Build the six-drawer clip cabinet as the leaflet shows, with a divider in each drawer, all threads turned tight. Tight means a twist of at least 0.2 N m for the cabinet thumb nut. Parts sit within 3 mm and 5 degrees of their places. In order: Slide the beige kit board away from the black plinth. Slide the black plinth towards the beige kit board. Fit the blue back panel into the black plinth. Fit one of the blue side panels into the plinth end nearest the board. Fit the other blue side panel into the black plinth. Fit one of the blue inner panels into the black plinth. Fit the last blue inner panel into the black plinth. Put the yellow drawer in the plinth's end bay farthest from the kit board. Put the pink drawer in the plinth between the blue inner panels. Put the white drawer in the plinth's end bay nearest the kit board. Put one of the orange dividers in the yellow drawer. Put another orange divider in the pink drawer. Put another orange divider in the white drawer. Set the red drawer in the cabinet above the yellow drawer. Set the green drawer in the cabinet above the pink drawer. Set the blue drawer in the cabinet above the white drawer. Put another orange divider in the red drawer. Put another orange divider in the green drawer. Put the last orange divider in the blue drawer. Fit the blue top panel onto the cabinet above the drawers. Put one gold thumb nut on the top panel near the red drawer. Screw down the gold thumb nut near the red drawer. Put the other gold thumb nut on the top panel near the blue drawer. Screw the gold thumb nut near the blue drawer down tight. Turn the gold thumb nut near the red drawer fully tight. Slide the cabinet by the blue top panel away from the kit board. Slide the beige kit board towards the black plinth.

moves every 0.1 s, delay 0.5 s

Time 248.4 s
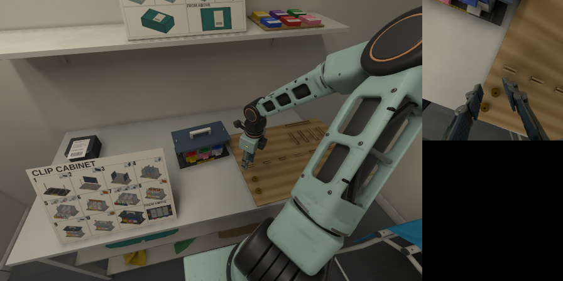C547 R542663363502600501565498576044e570527311 E488547

R500500500500500500500
hold
R499500501500501500500
R499501500500504500500
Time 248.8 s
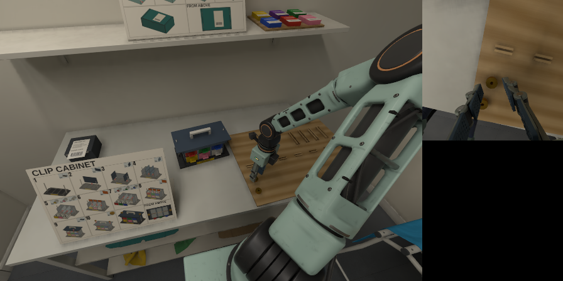C547 R549672358500600499574501568044e573531312 E488547

R499503500500508500500e499501502
R499505499500511500500
R498507499500512500500
R498510499500509500500
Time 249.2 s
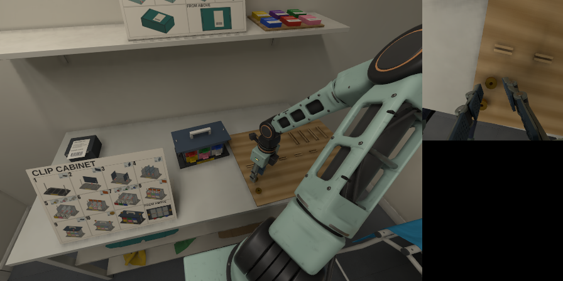C547 R549672358500600499574501567044e573531313 E488547

R499512500500504500500
R501509500
R500503500
hold
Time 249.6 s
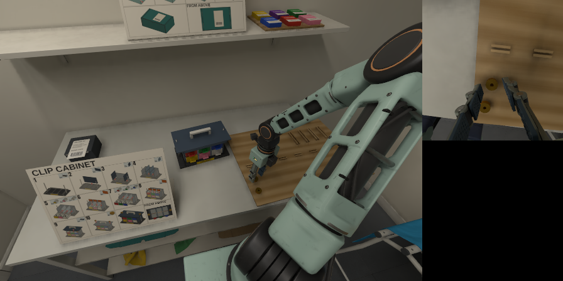C547 R548675358500600499584501554044e572531315 E488547

R500500500500500500460
R500500500500500500460
R500500500500500500460
R500500500500500500464
